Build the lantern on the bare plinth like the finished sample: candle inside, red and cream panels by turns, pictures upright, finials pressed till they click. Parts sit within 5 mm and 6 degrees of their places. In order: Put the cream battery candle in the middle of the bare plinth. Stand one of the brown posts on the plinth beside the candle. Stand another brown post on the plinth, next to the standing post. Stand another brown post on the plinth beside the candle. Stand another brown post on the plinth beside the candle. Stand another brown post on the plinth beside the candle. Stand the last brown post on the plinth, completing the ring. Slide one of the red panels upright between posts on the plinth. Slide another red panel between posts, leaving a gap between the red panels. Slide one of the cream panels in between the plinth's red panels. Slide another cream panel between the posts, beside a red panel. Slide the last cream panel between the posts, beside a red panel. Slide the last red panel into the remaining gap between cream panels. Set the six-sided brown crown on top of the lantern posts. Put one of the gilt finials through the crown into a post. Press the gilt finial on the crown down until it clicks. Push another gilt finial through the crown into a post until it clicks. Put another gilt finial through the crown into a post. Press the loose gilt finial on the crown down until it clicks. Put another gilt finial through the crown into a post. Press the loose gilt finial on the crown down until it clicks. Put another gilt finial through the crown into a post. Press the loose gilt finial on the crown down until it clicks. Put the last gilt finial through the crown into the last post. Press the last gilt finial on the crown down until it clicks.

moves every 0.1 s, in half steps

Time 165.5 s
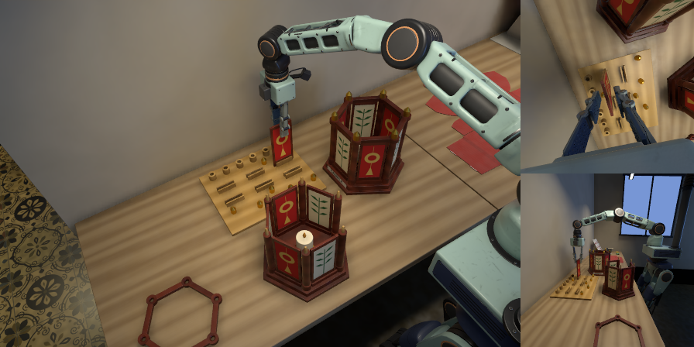C549 R497705474500600500547500412032e563611420

hold
R500500500500500500468
hold
R500500500
hold
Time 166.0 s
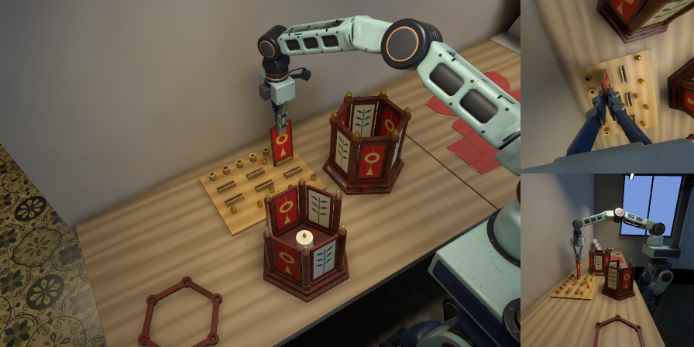C549 R497705474500600500547500412007e563611420

hold
hold
hold
hold
R500484500
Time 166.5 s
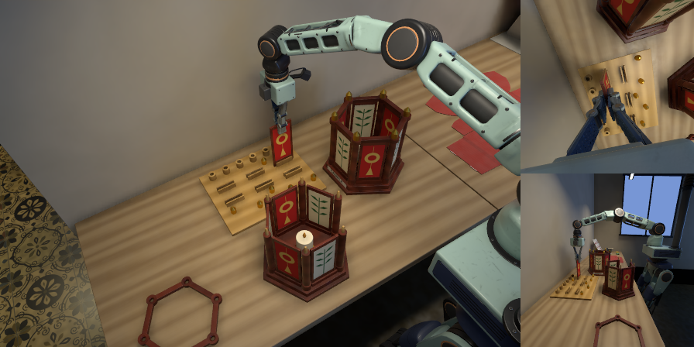C549 R497705474500600500547500412005e563611420

R502466498
R510454490500496500500
R520452480500492500500
R536450462500486500500
R552448444500478498500
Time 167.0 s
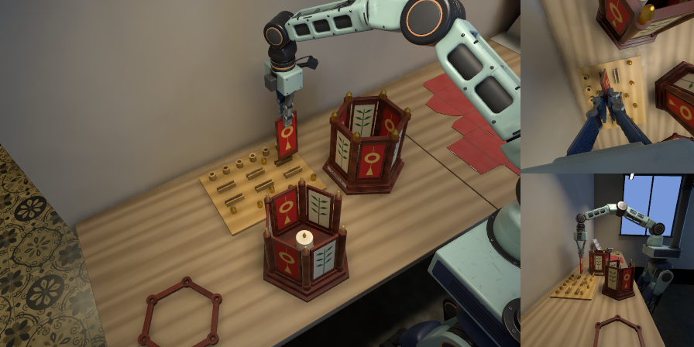C549 R503693468499600501554501416005e570597419

R558446436498476498500e568412478
R560444432498474498500e568418474
R562442430498474498500
R558442430498474498500
R556442428498474498500
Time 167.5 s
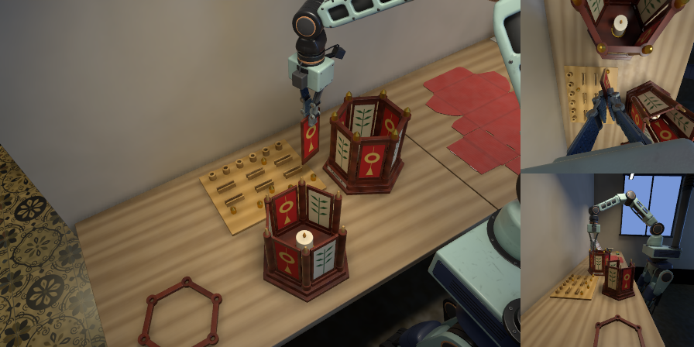C549 R519677449499600501573502431005e588573409

R556444426496474498500
R554444426496472498500
R550444424498472498500
R546444422498474498500
R542444420498474498500
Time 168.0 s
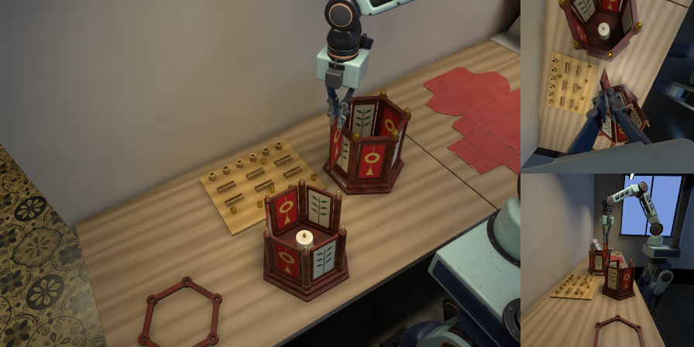C549 R533662428499600501587501452005e602556390

R538444418498474498500
R536450414498472498500
R528466410496472498500
R518490412496474498500
R508528420498476498500
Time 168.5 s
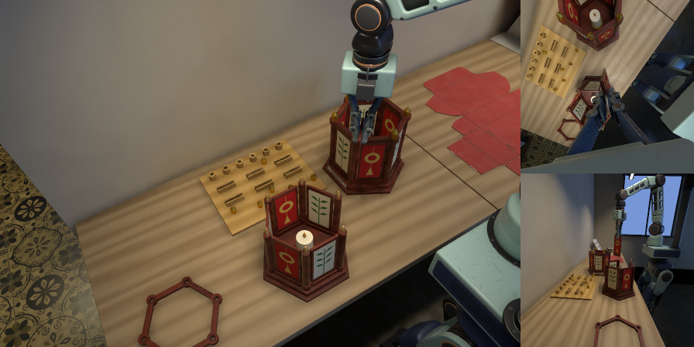C549 R541654405500600501597500474005e606546360

R500560430498480498500
R492580442498482500500
R486590454498484502500
R482592458500486502500
R478592460500486502500
